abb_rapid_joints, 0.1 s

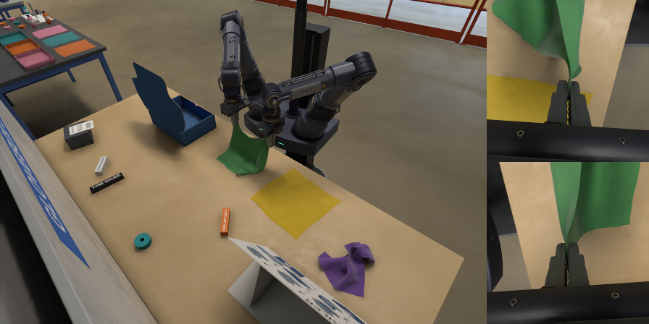R joints -41 21 -8 99 -15 71 -46, 386 -49 941, 0 0 -100, 100 -9 0, 2. L joints 26 21 57 102 -35 80 -54, 403 157 940, 0 0 -100, -100 8 0, 2. Torso joints 389. Base. Camera 1095 649 1675, -52 -49 -70, -64 77 -6
T_ROB_R: MoveAbsJ [-40.8,21.1,-8.5,99.2,-14.5,71.2,-46.3], vmax, fine, tool0;
T_ROB_R: g_MoveTo 1.9;
T_ROB_L: MoveAbsJ [25.7,21.2,56.6,101.7,-35.2,79.9,-53.6], vmax, fine, tool0;
T_ROB_L: g_MoveTo 1.8;
Set_torso [389.5];
Set_base [0.0,0.0,0.0];

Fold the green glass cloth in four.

T_ROB_R: MoveAbsJ [-41.1,20.6,-8.3,101.1,-14.6,70.0,-45.5], vmax, fine, tool0;
T_ROB_R: g_MoveTo 5.1;
T_ROB_L: MoveAbsJ [26.7,20.2,56.8,103.7,-34.6,78.5,-53.6], vmax, fine, tool0;
T_ROB_L: g_MoveTo 0.0;
Set_base [0.0,0.1,0.0];
